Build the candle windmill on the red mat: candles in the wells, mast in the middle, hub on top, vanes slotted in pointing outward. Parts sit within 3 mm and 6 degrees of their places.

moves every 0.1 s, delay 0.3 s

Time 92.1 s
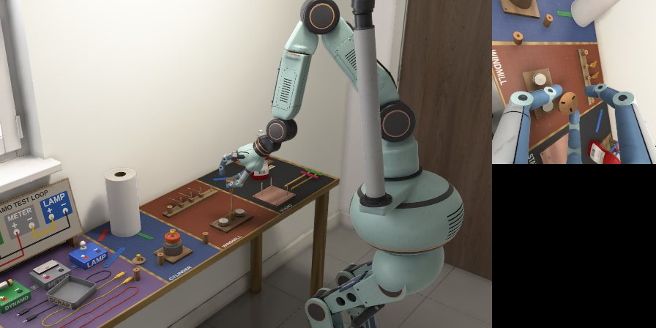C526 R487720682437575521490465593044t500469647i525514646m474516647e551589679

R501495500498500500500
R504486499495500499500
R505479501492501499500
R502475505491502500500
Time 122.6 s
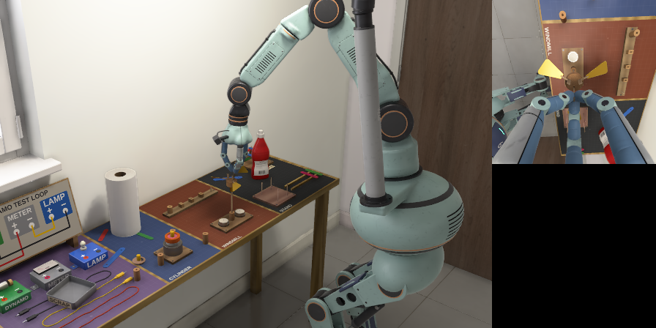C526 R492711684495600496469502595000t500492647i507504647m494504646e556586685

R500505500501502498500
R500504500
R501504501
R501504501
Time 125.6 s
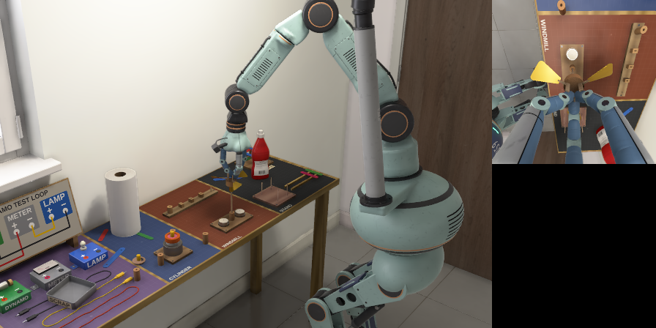C526 R491716684498600501466498594000t500492647i507505647m494504646e552589684

Ri505503499
Rt500497500
R500499500i501500500m498501501
R500494499
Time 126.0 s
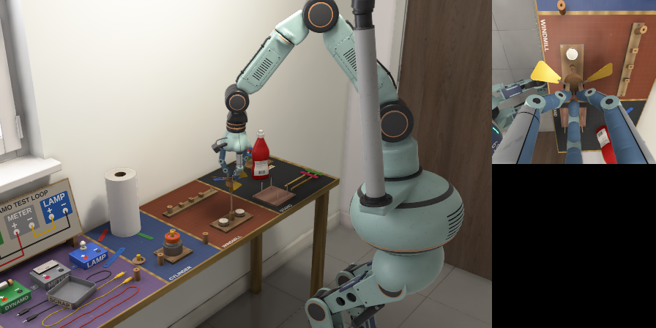C526 R491716684497600501466498594011t500485647i512507647m489506646e552589684

R500489499
R501487500
R501488500
R500493500
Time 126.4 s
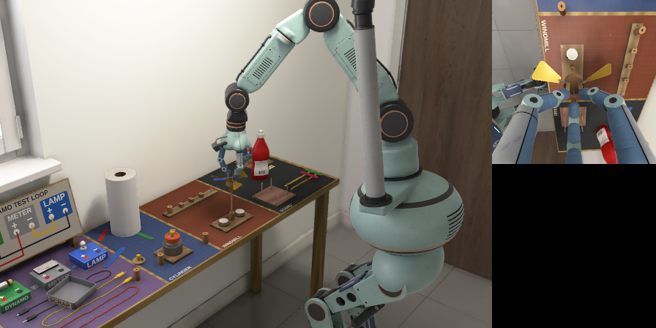C526 R491715684497600501466498594016t500484647i514508647m487508647e553589684

hold
hold
hold
hold
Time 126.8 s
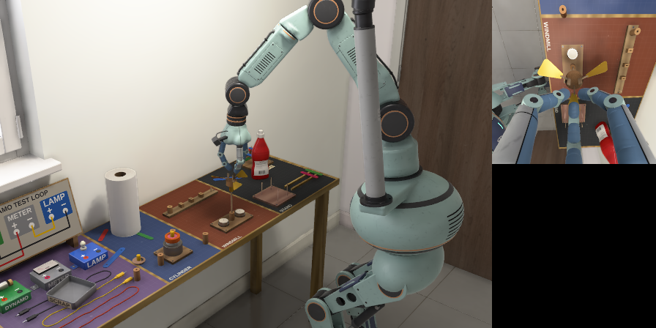C526 R491711684497600501466498594016t500484647i514508647m486508647e556587684

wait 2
R496501497500500498500t500502499i498499499m503499499
R493502493500500497500t500506498i494497497m507496497
R494504494499500497500t500502499i499499499m502499499
R496504497t500504499i496498498m504497498
R499504498t500500501i500500502m499501502
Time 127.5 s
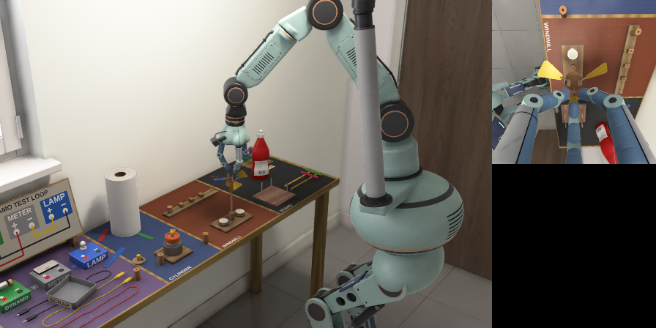C526 R491711684498600501466498594015t500484647i514508646m487508647e555587684

R500503498500499500500t500501500i499500500m501499500
R500500499t500503499i496498499m505497498
R500497500t500504498i495497497m506497497
R501493500
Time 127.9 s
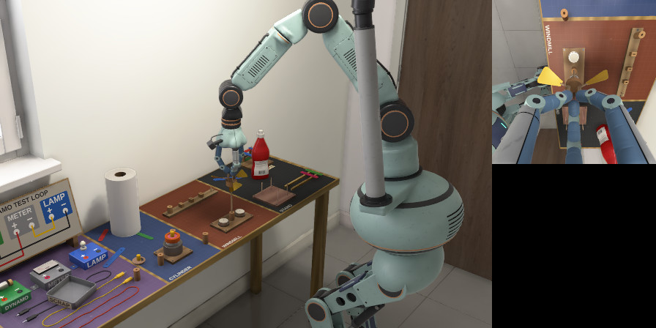C526 R489712682501600500466500594006t500489645i510506645m491505646e552589683

R501491500t500497502i503501502m496502502
R500494500t500497502
hold
Ri501501501
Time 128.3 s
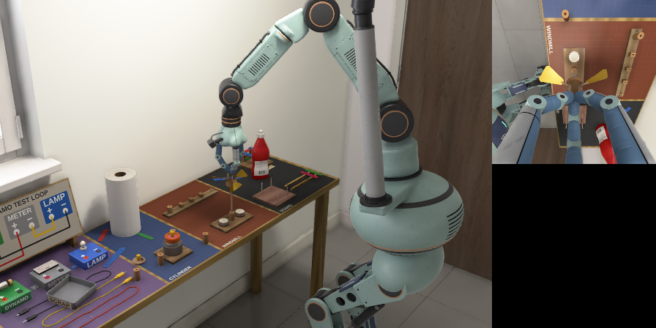C526 R489710682501600500465500594000t500491645i507504644m494503644e553589683

hold
hold
R502489501
R504479503t500494500i505503500m494504500
R512474508t500482500i516509500m484510500
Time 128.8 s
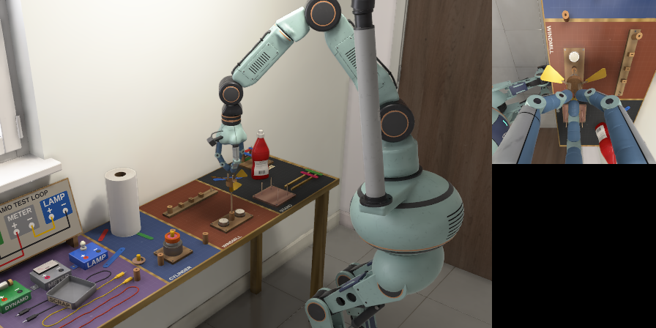C526 R489709682501600500465500594007t500488646i510506646m490505646e553588683

R520474515
R527473520t500488500
R529474522
R525479519
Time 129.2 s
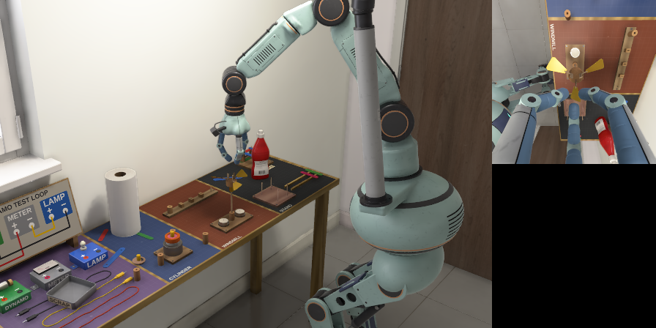C526 R493701684501600500465500594027t500478647i518510646m482511646e559584684

R518485513
R509492506
hold
hold
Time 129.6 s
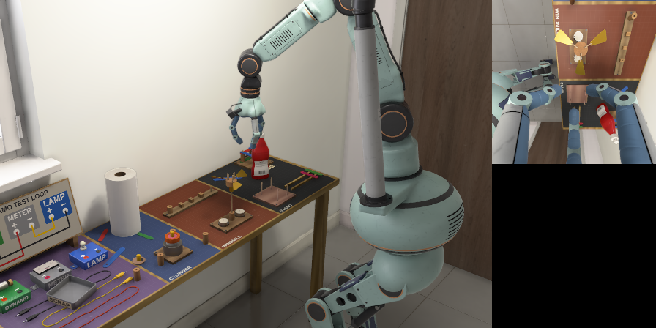C526 R504691693501600500465500594044t500470647i526515646m474515646e573577685

hold
hold
hold
hold
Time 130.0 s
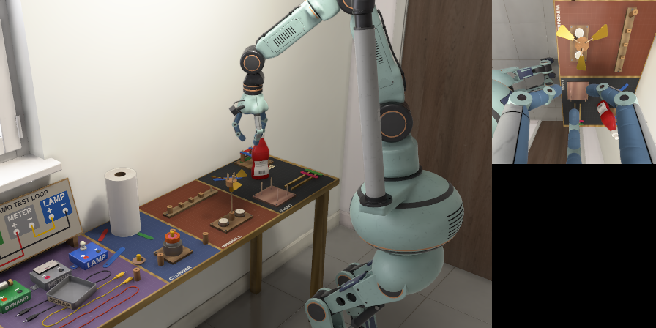C526 R505689694501600500465500594044t500470647i526515646m474515646e576576685

hold
hold
hold
hold
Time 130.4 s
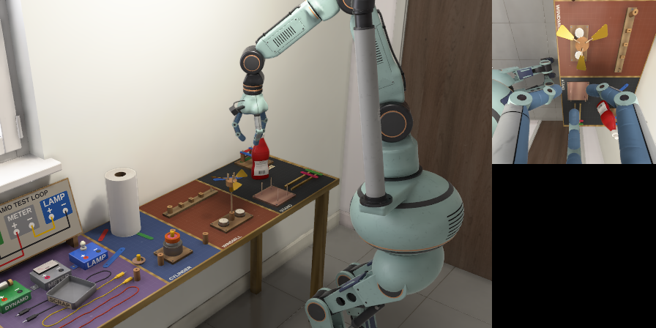C526 R505689694501600500465500594044t500470647i526515646m474515646e576576685

hold
hold
hold
hold
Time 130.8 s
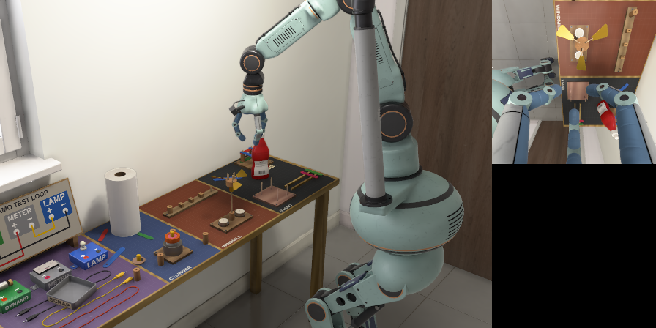C526 R505689694501600500465500594044t500470647i526515646m474515646e576576685

done
